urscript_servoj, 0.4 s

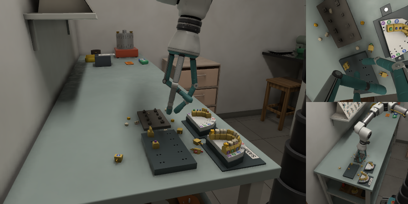R joints 97 31 -107 110 -103 69 131, 475 -13 83, 23 9 -97, -65 76 -8, 49, tips 0 53 154, 17 10 200, -17 10 199. Torso joints 404. Base. Camera 606 518 311, -15 -92 -36, -99 16 -1
servoj([1.6872, 0.5443, -1.8594, 1.9243, -1.7966, 1.1963, 2.2902])
rq_move(183)
set_thumb([0.000, 0.053, 0.154])
set_index([0.017, 0.010, 0.200])
set_middle([-0.017, 0.010, 0.199])
set_torso([0.404])
set_base([0.000, 0.000, 0.0000])

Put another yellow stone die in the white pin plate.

servoj([1.5264, 0.5760, -1.7470, 1.6588, -1.6921, 0.9409, 2.6098])
set_thumb([0.000, 0.054, 0.154])
set_middle([-0.018, 0.010, 0.199])
set_torso([0.401])
set_base([0.000, 0.000, -0.0002])
